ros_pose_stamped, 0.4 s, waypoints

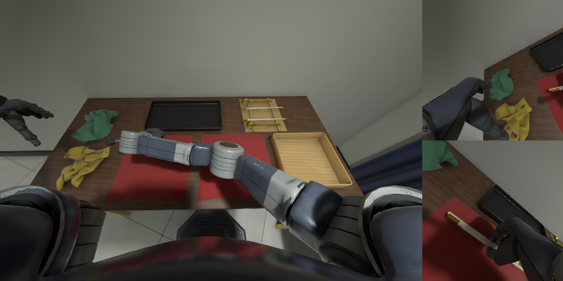R 451 270 38, 0 0 -100, 100 2 0, 9, tips 16 38 123, 21 61 125, 4 62 125, -12 62 122, -27 59 109. L 382 551 262, 0 0 -100, -96 -30 0, 96, tips 15 12 123, 21 -106 124, 4 -106 125, -13 -107 122, -28 -104 102. Base. Head 0 57. Camera 102 4 624, 54 0 -84, 0 -100 0
right_pose: {position: {x: 0.4513, y: 0.2704, z: 0.0377}, orientation: {x: -0.700, y: -0.714, z: 0.003, w: 0.001}}
right_gripper: {position: 0.0086}
right_thumb: {thumb_x: 0.0156, thumb_y: 0.0380, thumb_z: 0.1233}
right_index: {index_x: 0.0206, index_y: 0.0614, index_z: 0.1249}
right_middle: {middle_x: 0.0041, middle_y: 0.0618, middle_z: 0.1252}
right_ring: {ring_x: -0.0122, ring_y: 0.0617, ring_z: 0.1222}
right_little: {little_x: -0.0272, little_y: 0.0586, little_z: 0.1090}
left_pose: {position: {x: 0.3821, y: 0.5507, z: 0.2620}, orientation: {x: 0.805, y: -0.593, z: -0.001, w: 0.002}}
left_gripper: {position: 0.0960}
left_thumb: {thumb_x: 0.0151, thumb_y: 0.0120, thumb_z: 0.1231}
left_index: {index_x: 0.0211, index_y: -0.1057, index_z: 0.1242}
left_middle: {middle_x: 0.0040, middle_y: -0.1062, middle_z: 0.1253}
left_ring: {ring_x: -0.0125, ring_y: -0.1069, ring_z: 0.1215}
left_little: {little_x: -0.0281, little_y: -0.1044, little_z: 0.1022}
base: {forward: 0.0000, left: 0.0000, turn_left: 0.000}
head: {pan: 0.002, tilt: 0.999}

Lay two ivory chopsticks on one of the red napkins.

right_pose: {position: {x: 0.4504, y: 0.2757, z: 0.0348}, orientation: {x: -0.700, y: -0.714, z: 0.001, w: 0.002}}
right_gripper: {position: 0.0000}
right_thumb: {thumb_x: 0.0159, thumb_y: 0.0500, thumb_z: 0.1193}
right_index: {index_x: 0.0203, index_y: 0.0524, index_z: 0.1219}
right_middle: {middle_x: 0.0043, middle_y: 0.0590, middle_z: 0.1243}
right_ring: {ring_x: -0.0123, ring_y: 0.0602, ring_z: 0.1209}
right_little: {little_x: -0.0270, little_y: 0.0585, little_z: 0.1090}
left_pose: {position: {x: 0.3822, y: 0.5504, z: 0.2621}, orientation: {x: 0.805, y: -0.593, z: -0.001, w: 0.002}}
base: {forward: -0.0001, left: -0.0001, turn_left: 0.000}
